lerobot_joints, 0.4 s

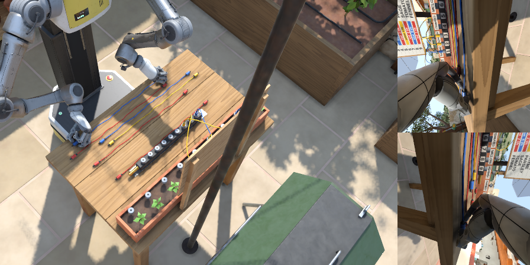R joints 26 59 -97 120 -28 -101 65, 411 -371 6, 21 -79 -57, 97 26 0, 11, tips 17 31 122, 18 70 123, 7 47 81, -11 43 71. L joints 80 9 -146 126 41 -111 128, 403 189 7, 20 80 -57, -97 25 0, 10, tips 17 -32 122, 18 -70 123, 7 -47 80, -11 -43 71. Torso joints 789. Base. Camera 1229 -707 1708, -25 41 -88, 72 68 11
{"right_j1.pos": 26.1, "right_j2.pos": 58.9, "right_j3.pos": -96.7, "right_j4.pos": 120.4, "right_j5.pos": -27.8, "right_j6.pos": -101.4, "right_j7.pos": 64.7, "right_grip.pos": 10, "right_thumb_x.pos": 16.6, "right_thumb_y.pos": 31.5, "right_thumb_z.pos": 122.0, "right_index_x.pos": 17.9, "right_index_y.pos": 69.7, "right_index_z.pos": 123.5, "right_middle_x.pos": 6.6, "right_middle_y.pos": 46.7, "right_middle_z.pos": 80.6, "right_ring_x.pos": -10.9, "right_ring_y.pos": 43.4, "right_ring_z.pos": 71.0, "left_j1.pos": 79.7, "left_j2.pos": 8.7, "left_j3.pos": -145.8, "left_j4.pos": 125.6, "left_j5.pos": 41.5, "left_j6.pos": -111.4, "left_j7.pos": 128.5, "left_grip.pos": 10, "left_thumb_x.pos": 16.6, "left_thumb_y.pos": -31.6, "left_thumb_z.pos": 122.1, "left_index_x.pos": 18.0, "left_index_y.pos": -70.0, "left_index_z.pos": 123.4, "left_middle_x.pos": 6.7, "left_middle_y.pos": -46.5, "left_middle_z.pos": 80.3, "left_ring_x.pos": -10.8, "left_ring_y.pos": -43.5, "left_ring_z.pos": 71.5, "t1.pos": 789.3, "forward.pos": 0.0, "left.pos": 0.0, "turn_left.pos": 0.0}

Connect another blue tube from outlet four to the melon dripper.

{"right_j1.pos": 26.1, "right_j2.pos": 58.8, "right_j3.pos": -96.6, "right_j4.pos": 120.1, "right_j5.pos": -27.6, "right_j6.pos": -100.9, "right_j7.pos": 64.8, "right_grip.pos": 10, "right_thumb_x.pos": 16.1, "right_thumb_y.pos": 31.3, "right_thumb_z.pos": 122.1, "right_index_x.pos": 17.5, "right_index_y.pos": 69.4, "right_index_z.pos": 123.2, "right_middle_x.pos": 6.5, "right_middle_y.pos": 46.8, "right_middle_z.pos": 80.7, "right_ring_x.pos": -10.9, "right_ring_y.pos": 43.4, "right_ring_z.pos": 71.1, "left_j1.pos": 79.5, "left_j2.pos": 8.7, "left_j3.pos": -146.1, "left_j4.pos": 125.3, "left_j5.pos": 41.1, "left_j6.pos": -111.1, "left_j7.pos": 128.4, "left_grip.pos": 10, "left_thumb_x.pos": 16.5, "left_thumb_y.pos": -32.0, "left_thumb_z.pos": 122.2, "left_index_x.pos": 18.0, "left_index_y.pos": -69.9, "left_index_z.pos": 123.4, "left_middle_x.pos": 6.6, "left_middle_y.pos": -46.6, "left_middle_z.pos": 80.5, "left_ring_x.pos": -10.8, "left_ring_y.pos": -43.5, "left_ring_z.pos": 72.0, "t1.pos": 788.9, "forward.pos": 0.0, "left.pos": 0.0, "turn_left.pos": 0.0}
